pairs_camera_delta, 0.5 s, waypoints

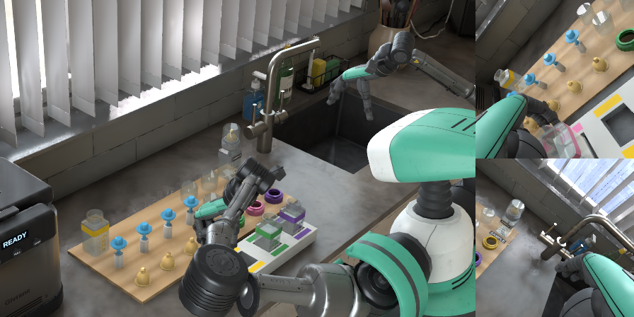R 286 -129 1969, -7 85 51, -76 -38 53, 96, tips 15 -12 123, 21 106 124, 4 106 125, -13 107 122, -28 104 102. L -43 187 1669, -4 94 34, 77 25 -59, 43, tips 14 -16 124, 23 -74 126, 6 -74 125, -11 -43 56, -22 -42 51. Base. Camera 1131, 7 -86 -51

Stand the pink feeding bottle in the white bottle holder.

R: position x=+0 y=+0 z=+0 | L: position x=-1 y=-1 z=+9 grip=-15 thumb thumb_x=+2 thumb_y=-20 thumb_z=-3 index index_x=-1 index_y=+9 index_z=-2 middle middle_x=+0 middle_y=+9 middle_z=-2 ring ring_x=+0 ring_y=+0 ring_z=+0 little little_x=+1 little_y=+0 little_z=+1 | base forward=+0 left=+0 turn_left=+0.0
